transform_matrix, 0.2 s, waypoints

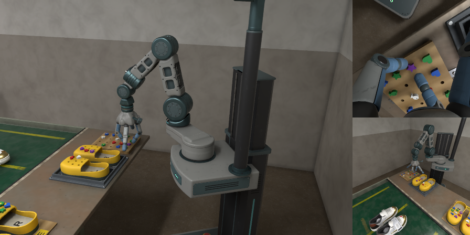R 322 -302 30, 0 0 -100, 96 -27 0, 25, tips 0 -22 158, 124 0 139, 0 22 158, -124 0 138. Base. Camera 451 1114 722, -24 -90 -37, -97 25 2
matrix: 0.271 0.963 -0.003 0.322 0.963 -0.271 0.001 -0.302 0.000 -0.003 -1.000 0.030; gripper: 0.025; thumb: 0.000 -0.022 0.158; index: 0.124 0.000 0.139; middle: 0.000 0.022 0.158; ring: -0.124 0.000 0.138
base: 0.000 0.000 0.000

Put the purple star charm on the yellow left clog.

matrix: 0.270 0.963 -0.004 0.321 0.963 -0.270 0.001 -0.303 0.000 -0.004 -1.000 0.023; index: 0.123 0.000 0.139
